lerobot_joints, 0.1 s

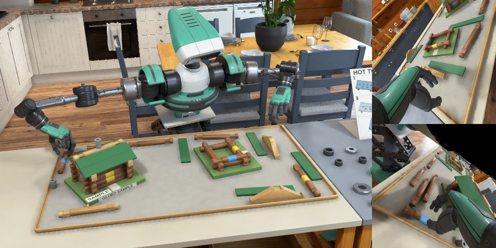R joints 99 92 -63 49 115 -116 -105, 351 -653 886, 0 -1 -100, 28 96 -1, 26, tips 15 26 125, 24 67 126, 7 67 125, -10 41 66, -22 39 60. L joints 90 75 -51 119 100 -73 -9, 501 220 908, 2 1 -100, -62 79 0, 32, tips 15 -23 124, 24 -70 125, 6 -70 125, -10 -40 66, -22 -39 59. Torso joints 106. Base. Camera 1822 -694 1627, -85 32 -42, 37 93 -4
{"right_j1.pos": 99.2, "right_j2.pos": 91.5, "right_j3.pos": -62.9, "right_j4.pos": 49.4, "right_j5.pos": 114.9, "right_j6.pos": -116.4, "right_j7.pos": -104.7, "right_grip.pos": 27, "right_thumb_x.pos": 14.6, "right_thumb_y.pos": 26.2, "right_thumb_z.pos": 124.7, "right_index_x.pos": 23.5, "right_index_y.pos": 67.3, "right_index_z.pos": 125.9, "right_middle_x.pos": 6.8, "right_middle_y.pos": 67.2, "right_middle_z.pos": 125.1, "right_ring_x.pos": -10.0, "right_ring_y.pos": 40.6, "right_ring_z.pos": 65.9, "right_little_x.pos": -21.6, "right_little_y.pos": 38.7, "right_little_z.pos": 59.5, "left_j1.pos": 89.9, "left_j2.pos": 75.1, "left_j3.pos": -51.4, "left_j4.pos": 118.7, "left_j5.pos": 100.3, "left_j6.pos": -73.1, "left_j7.pos": -8.9, "left_grip.pos": 33, "left_thumb_x.pos": 14.7, "left_thumb_y.pos": -23.3, "left_thumb_z.pos": 124.4, "left_index_x.pos": 23.9, "left_index_y.pos": -70.2, "left_index_z.pos": 125.3, "left_middle_x.pos": 6.3, "left_middle_y.pos": -70.3, "left_middle_z.pos": 125.2, "left_ring_x.pos": -9.8, "left_ring_y.pos": -39.9, "left_ring_z.pos": 65.9, "left_little_x.pos": -21.6, "left_little_y.pos": -38.9, "left_little_z.pos": 59.4, "t1.pos": 105.6, "forward.pos": 0.0, "left.pos": 0.0, "turn_left.pos": 0.0}

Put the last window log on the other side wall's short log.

{"right_j1.pos": 97.8, "right_j2.pos": 91.0, "right_j3.pos": -63.0, "right_j4.pos": 47.4, "right_j5.pos": 114.7, "right_j6.pos": -116.2, "right_j7.pos": -107.4, "right_grip.pos": 27, "right_thumb_x.pos": 14.5, "right_thumb_y.pos": 26.3, "right_thumb_z.pos": 124.7, "right_index_x.pos": 23.5, "right_index_y.pos": 67.3, "right_index_z.pos": 125.9, "right_middle_x.pos": 6.8, "right_middle_y.pos": 67.2, "right_middle_z.pos": 125.1, "right_ring_x.pos": -10.1, "right_ring_y.pos": 40.4, "right_ring_z.pos": 65.1, "right_little_x.pos": -21.3, "right_little_y.pos": 38.7, "right_little_z.pos": 59.6, "left_j1.pos": 90.2, "left_j2.pos": 75.0, "left_j3.pos": -51.2, "left_j4.pos": 118.7, "left_j5.pos": 100.5, "left_j6.pos": -73.5, "left_j7.pos": -8.8, "left_grip.pos": 34, "left_thumb_x.pos": 14.9, "left_thumb_y.pos": -24.0, "left_thumb_z.pos": 124.4, "left_index_x.pos": 23.9, "left_index_y.pos": -69.6, "left_index_z.pos": 125.2, "left_middle_x.pos": 6.3, "left_middle_y.pos": -69.6, "left_middle_z.pos": 125.2, "left_ring_x.pos": -9.9, "left_ring_y.pos": -40.6, "left_ring_z.pos": 65.3, "left_little_x.pos": -21.3, "left_little_y.pos": -38.8, "left_little_z.pos": 59.5, "t1.pos": 103.6, "forward.pos": -0.1, "left.pos": 0.0, "turn_left.pos": 0.0}
